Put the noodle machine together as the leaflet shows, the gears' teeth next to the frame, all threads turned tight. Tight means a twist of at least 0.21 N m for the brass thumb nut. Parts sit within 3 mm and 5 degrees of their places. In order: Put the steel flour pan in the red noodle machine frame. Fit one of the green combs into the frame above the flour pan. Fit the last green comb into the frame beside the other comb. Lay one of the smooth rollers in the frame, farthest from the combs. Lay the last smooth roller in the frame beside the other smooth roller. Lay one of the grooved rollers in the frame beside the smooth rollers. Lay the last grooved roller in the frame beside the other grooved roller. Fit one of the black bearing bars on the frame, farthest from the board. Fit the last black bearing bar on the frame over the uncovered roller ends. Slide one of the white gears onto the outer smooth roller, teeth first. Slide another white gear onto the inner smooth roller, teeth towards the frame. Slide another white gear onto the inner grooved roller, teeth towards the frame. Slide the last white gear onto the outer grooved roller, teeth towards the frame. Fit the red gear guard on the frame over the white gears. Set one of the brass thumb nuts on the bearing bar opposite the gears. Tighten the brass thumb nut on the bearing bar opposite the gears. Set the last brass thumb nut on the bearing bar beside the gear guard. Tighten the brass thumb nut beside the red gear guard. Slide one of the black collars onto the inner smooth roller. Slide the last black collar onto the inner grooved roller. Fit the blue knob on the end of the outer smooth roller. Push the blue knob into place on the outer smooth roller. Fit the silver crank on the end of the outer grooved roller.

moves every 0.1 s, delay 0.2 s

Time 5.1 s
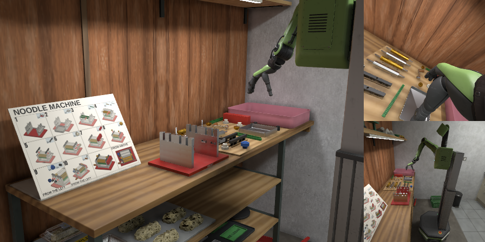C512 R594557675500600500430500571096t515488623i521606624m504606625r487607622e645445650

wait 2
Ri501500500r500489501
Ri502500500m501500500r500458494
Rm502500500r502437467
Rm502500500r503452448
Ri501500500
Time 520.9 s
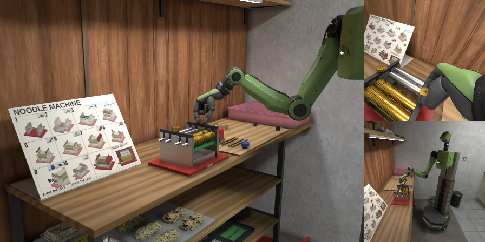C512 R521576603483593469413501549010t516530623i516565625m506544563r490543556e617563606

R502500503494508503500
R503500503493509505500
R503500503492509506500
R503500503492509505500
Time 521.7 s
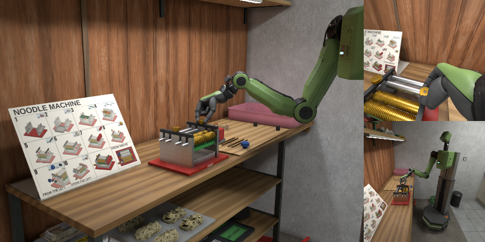C512 R521576603467585459423501564010t515530623i516566625m506544563r490543556e623566606

R503499503497503502500
R504500504494506505500
R505500504492508507500
R505500504491508508500
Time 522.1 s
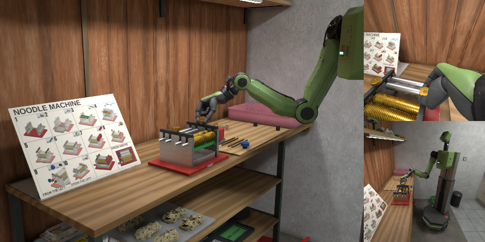C512 R521576603464583458425501566010t515530623i516566625m506544563r490543556e624567606

R505501504491508509500
R505501504491507510500
R505501504492506509500
R505500504494504507500
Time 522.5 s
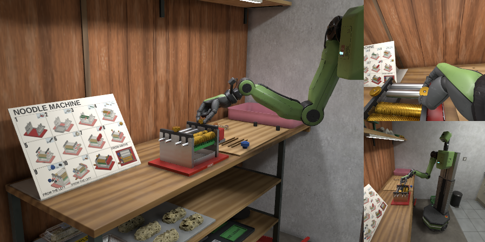C512 R521576603449572453432501574009t515531623i516566625m506544563r490543556e631569607

hold
R504499504499501501500t507539480m500501499
R504499504
hold
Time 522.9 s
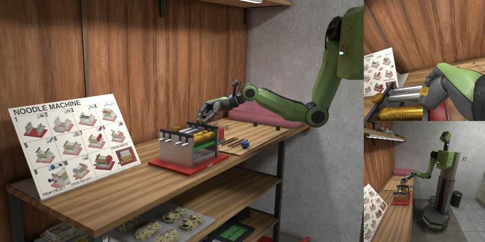C512 R521576603442564450436501576009t514531623i516566625m506545563r490543556e636570607

hold
R501499501500500500500
hold
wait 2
R501499500500500500500
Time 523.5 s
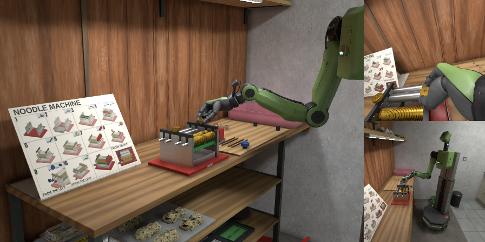C512 R521576603442564450435501576009t514531623i516566625m506545563r490543556e635570606

hold
Rt509538481
R501500501
hold
R502499500
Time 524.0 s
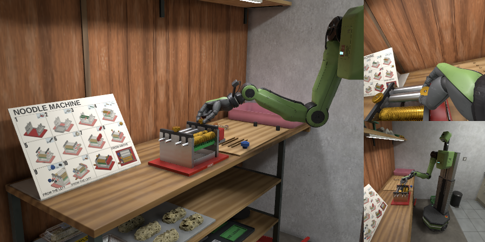C512 R521576603442564450435501576009t514531623i516566625m506545563r490543556e635570606

Rt500533482i507466481
R510499502t498518489i506470482
Rt498517489
Rt498517488
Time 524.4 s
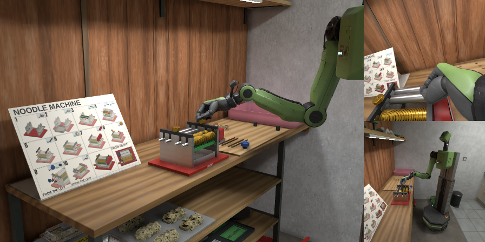C512 R518576602442564450435501576000t523552616i517555622m506545562r490543556e634570606

Ri506468481
Ri506468481
R508500502t497513489i505471483m500500501
Rt495499498i502485494m500498503r500499503
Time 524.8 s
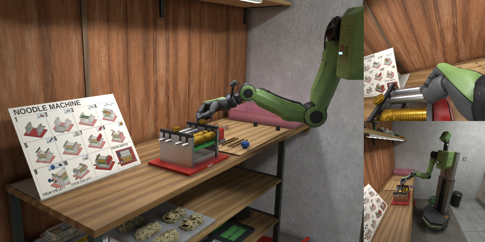C512 R519576602442564450435501576000t524553616i517556623m506545562r490543556e634570606

Rt493477505i498508502m500499508r500499505
Rt493468506i497519504m500499506r500496507
Rt493467507i497520504m500500504r500498507
R504503501t492473504i497514501m500500502r500500505
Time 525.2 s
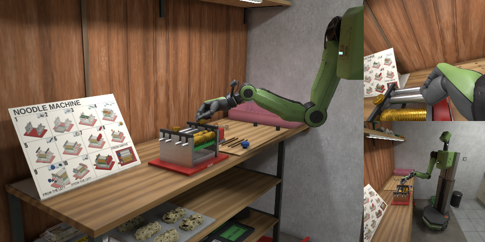C512 R519575602442564450435501576000t522548616i517558624m506544566r490542559e634570606

Rt497491502i499504500m500500502
Rt500502501i500499500m500500502
Rm500500502
Rt501505500i500498500m500500502
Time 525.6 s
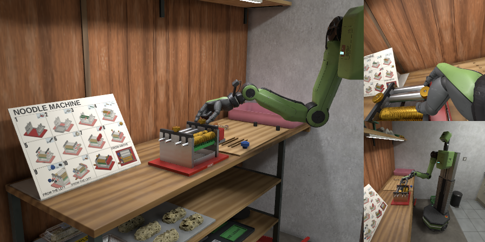C512 R521576603442564450435501576032t514514623i513578627m507544571r490540566e635570606

Rm500500502
Rt500502500
hold
hold
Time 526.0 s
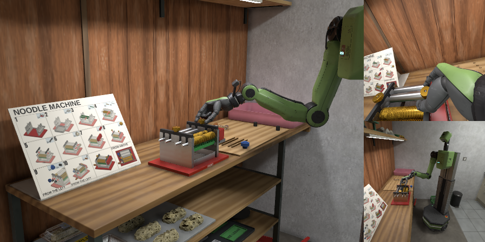C512 R521576602442564450435501576025t516520624i514576627m507543573r490540566e635570606

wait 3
Rt499500501
hold
R500500501502499498500
R501499503506497493500
R500498503512493488500
R498497500517487484500
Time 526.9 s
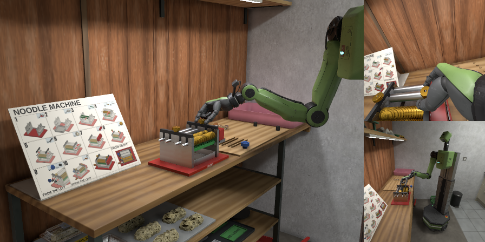C512 R521576603443565450435501576024t515521625i514576627m507543574r490540566e635570606

R496497498519484483500
R496497498518482485500
R497498498516483488500
R498498498513485492500
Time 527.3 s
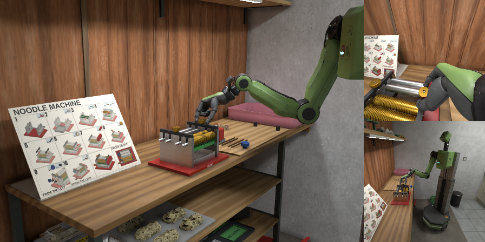C512 R521576603466584459423500564024t515521625i514576627m507543574r490540566e624567607

R499499498509489495500
R500500499504494497500
hold
R500500500500500500500
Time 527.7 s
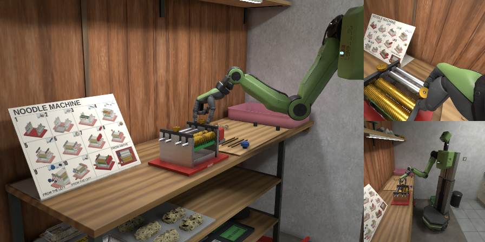C512 R521575603484594470412500548024t515521625i514576627m507543574r490540566e616563606

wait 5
R500500502500501500500
R501500504t500505500i500487500
R501500503500501500500i501486500
Rt500505500i501485500
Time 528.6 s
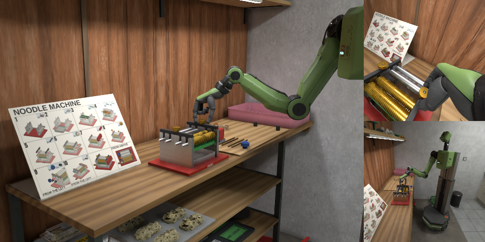C512 R521575603486595472411501546024t515521625i514576627m507543574r490540566e616563606

Rt500505500i500492500
Rt500501499i501489498
Rt501517495i504473491m500500499r500500499
Rt504533487i508459480m500500497r500500497
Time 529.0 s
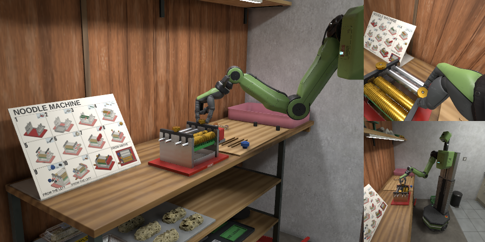C512 R521575604486595472411501546014t515525625i514566628m507543574r490540566e616563606

Rt506544479i511451470
Rm500500497r500500497
Rm500500497r500500497
Ri511450470m500500497r500500497
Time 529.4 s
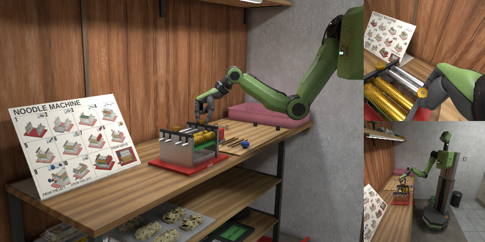C512 R521576604486595472411500546012t515526624i515563627m507544572r490540563e616563607

R500499500t505540481i511448470m500500497r500500497
hold
Ri511448469m500500497r500501497
hold
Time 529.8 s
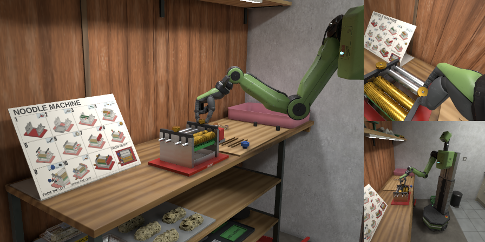C512 R521576604486595472411500546011t515528624i515565627m507544568r490540560e616563606

R500499500499502500500m500500497
R501499500497504502500r500501499
R501500501495507503500
R502500501493508504500t506540480i511448469m500501499r499501499
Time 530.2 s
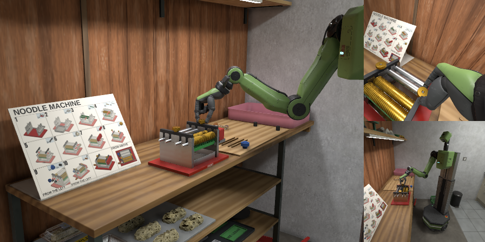C512 R521576604486595472411501547011t515528624i515565627m507544565r490541557e616563607

R502500501493509504500
R502500501493508505500
R502500502494507505500t509539481
R501500502495506504500
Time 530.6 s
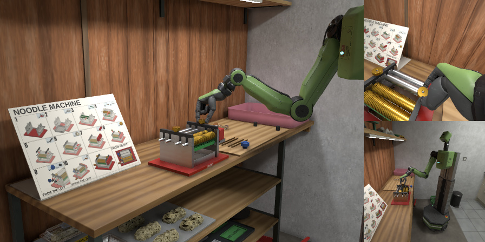C512 R521576604477591465417501556011t513529623i515565628m507545563r489543556e620564607

R501500502496504502500
hold
hold
hold
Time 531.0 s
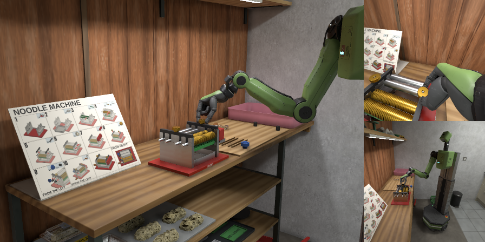C512 R521576604470587461422501562011t512529623i515566628m507545563r489543556e623566607

R501500502497503503500
R501500502494506505500t511538482i511447469
R502500502492508507500
R502501502492508508500
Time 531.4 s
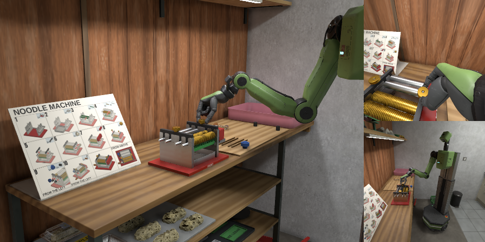C512 R521576604466585459424501565011t512529623i516566628m507545563r489543556e624566607

R502501502492507508500
R502501502492507509500t512539481i512447469
R502501502492507509500
R502501502492506509500
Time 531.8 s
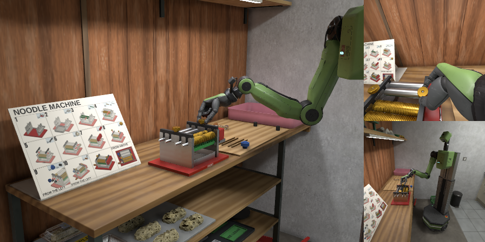C512 R522576604453575454431501572011t512529623i515566628m507545563r489543556e630568607

R501501502493505508500
R501500503495504506500
R501500503497502504500
hold
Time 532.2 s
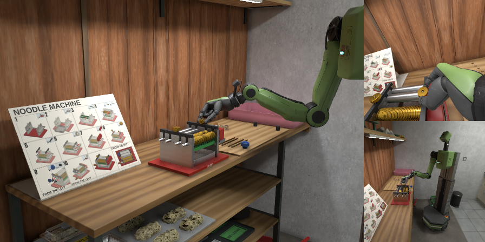C512 R522576604441563450436501577011t513530623i515566628m507545563r489543556e636570607

R500499502
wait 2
Rt506520493i505470490
Rt500499500i500499500
Rt500499500i499502500
Rt500498500i498503499
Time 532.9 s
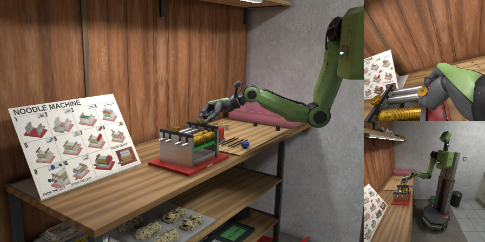C512 R522576604439561450437501578011t513529623i515566628m507545563r489543556e638571607

Rt501498500i499503499
Rt501494500i500508498m500500502r500499502
Rt502490501m500500504r500499505
Rt502493501i501503499m499500506r501499505
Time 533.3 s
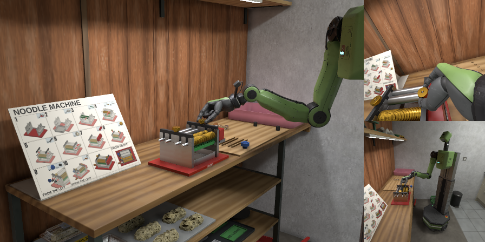C512 R522576604439561450437501578017t512526623i514570627m507545563r489543556e638571608

Rt502500501i501498500m499500506r501499506
Rt501503500m500500505r500499505
Rt500503500i500498500m500499504r500499504
Rm500499503
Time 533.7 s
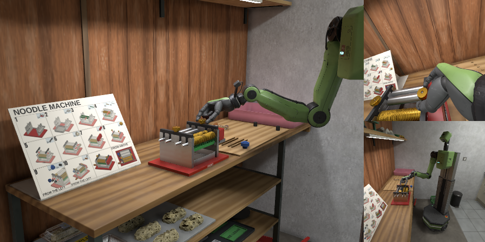C512 R522576605439561450437501578027t515518624i515575626m506545569r490541562e638571608

Rr500500501
Rm500500501
hold
R499500500503498496500
R498499499508495491500i500499500
R497497498513491486500
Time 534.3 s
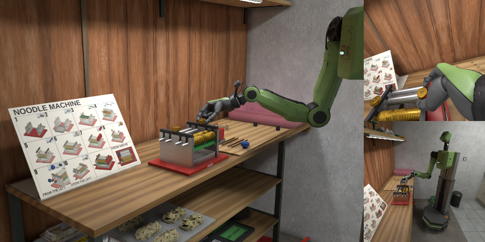C512 R522576605439561450437501578023t515521624i515573626m506543574r490540566e638571608

R496497498518486482500
R495496498520483481500
R496497498519481484500
R497498498516483488500
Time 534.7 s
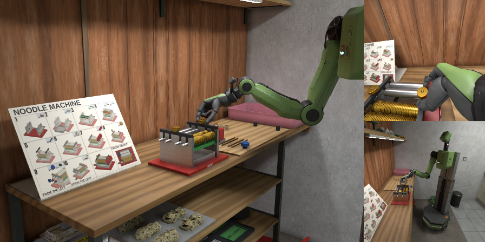C512 R522576604458579456428500570022t515521624i515573626m506543574r490540566e628568607

R498499499512486492500
R499499499508490495500
R500499499
hold
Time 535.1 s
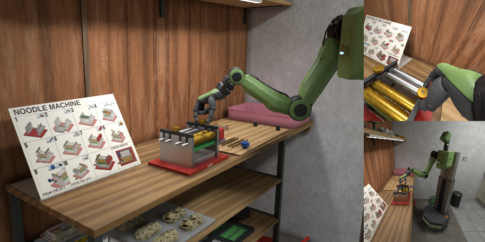C512 R521576604483594470413501550022t515521624i515573626m506543574r490540566e617563607

hold
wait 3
R499501499t500504500i500494500
Rt500505500
R500500500t500505500i500493500
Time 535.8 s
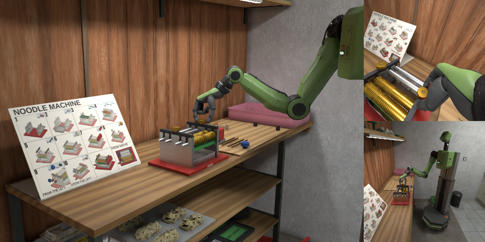C512 R521575604486595472411501546022t515521624i515573626m506543574r490540566e616563606

Rt500505500i500493500
Rt500501500i500496499
Rt501517495i503481494m500500499r500500499
Rt503533487i506467485m500500497r500500497
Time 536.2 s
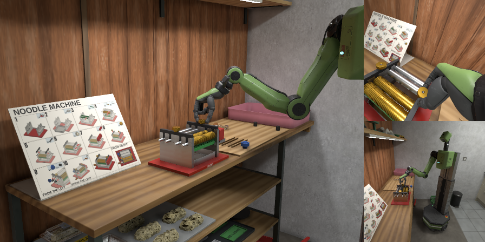C512 R521576604486595472411501546015t515525625i515567627m506543574r490540566e616563606

Rt505542479i509458476
Ri508459477m500500497r500500497
Rt504542480i509458477m500500497r500500497
Rm500500497
Rm500500497r500500497
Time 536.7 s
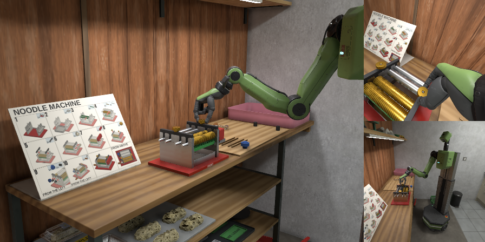C512 R521576604486595472411501546012t516528624i515565625m506544571r490540563e616563606

hold
Rt504542479m500500497r500501497
R500499500498503501500
R501499500495506503500m500500497r500501498
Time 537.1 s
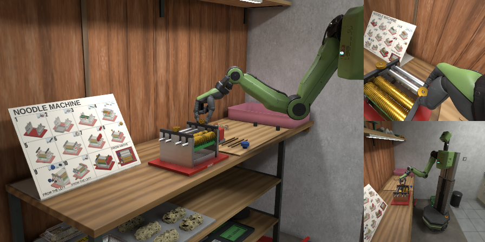C512 R521576604486595472411501546012t516528624i515565625m507544567r490540559e616563606

R501500501494507504500
R501500501494507504500
R502500501495506503500m500501499r500502499
R501500501495505503500
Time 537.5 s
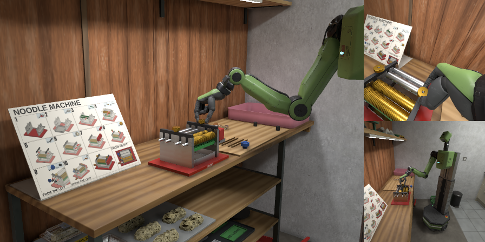C512 R521576604481593468415500552012t515528624i515565625m507544564r490542556e618564607

hold
hold
hold
R501500502497504502500
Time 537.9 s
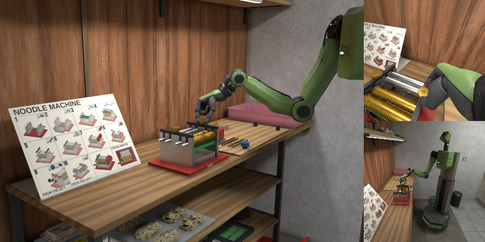C512 R521576604475590464419501558012t513529624i515565625m507545563r490544555e621565607

R501500502494507504500
R502501502493508506500
R502501502493508507500
R502501502493507506500
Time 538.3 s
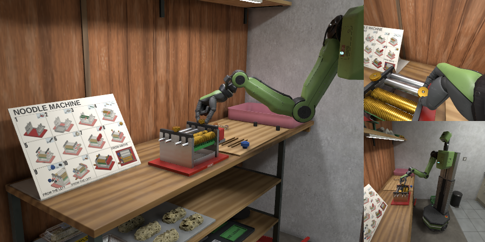C512 R521576604472588462421501561011t512529624i515565625m507545563r490544555e622566607

R502501502495505505500t510540480i509457476
R501501502497503503500
hold
hold
